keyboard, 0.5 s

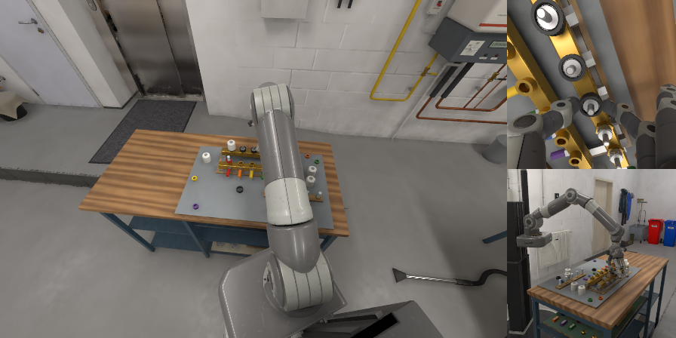R 64 762 765, 0 100 0, 53 0 85, 29, tips 0 -28 176, 30 105 172, 0 24 177, -30 106 171. Base. Head -22 51. Camera 861, 0 77 63, 100 0 0

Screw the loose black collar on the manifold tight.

> e8 z8 thumb 0 -13 2 index 0 -1 1 middle 0 16 3 ring 0 6 -4
